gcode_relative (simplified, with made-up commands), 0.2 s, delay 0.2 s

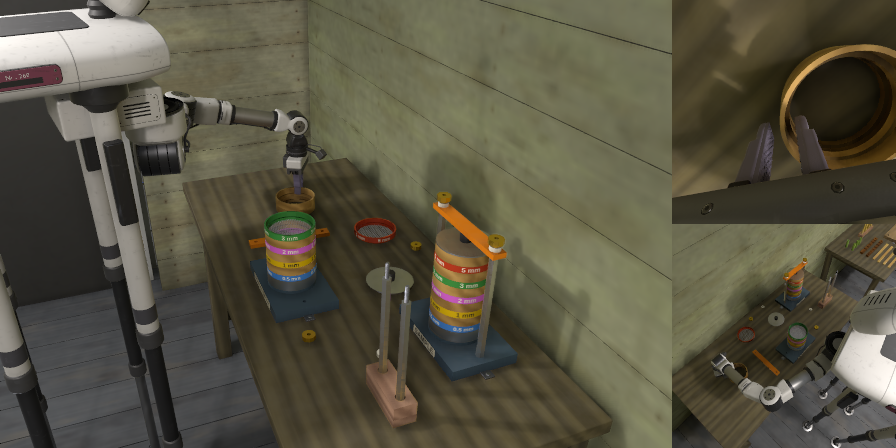R 741 289 806, 1 0 -100, -65 -76 0, 24. Base. Camera -88 -1309 1673, 45 75 -49, 85 -52 0

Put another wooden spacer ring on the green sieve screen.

G91 G1 X0.0 Y0.0 Z0.0 A0.0 B0.0 C0.0 S3.0
